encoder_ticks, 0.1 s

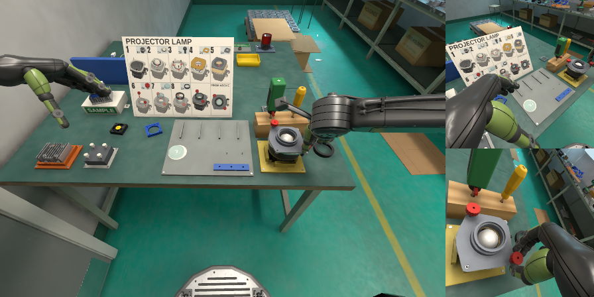R joints 110 51 -121 123 56 -82 113, 461 -255 118, 0 0 -100, 81 -58 0, 19, tips 15 31 125, 24 65 125, 6 65 125, -10 40 65, -22 39 59. L joints 54 71 -27 100 111 -79 17, 440 292 287, -21 -53 -82, -93 36 1, 96, tips 15 12 123, 21 -106 124, 4 -106 125, -13 -107 122, -28 -104 102. Torso joints 399. Base. Head -1 51. Camera 98 -1 554, 63 -1 -78, -2 -100 0
3299,2628,667,3446,2682,1112,3329,19,15,31,125,24,65,125,6,65,125,-10,40,65,-22,39,59,2661,2857,1742,3184,3313,1149,2237,96,15,12,123,21,-106,124,4,-106,125,-13,-107,122,-28,-104,102,399,0,0,2048,2038,2626

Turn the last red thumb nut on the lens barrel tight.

3281,2557,689,3389,2769,1007,3496,1,17,53,116,22,54,122,5,54,121,-10,40,63,-20,39,57,2664,2856,1742,3183,3313,1147,2238,96,15,12,123,21,-106,124,4,-106,125,-13,-107,122,-28,-104,102,398,0,0,2048,2038,2626
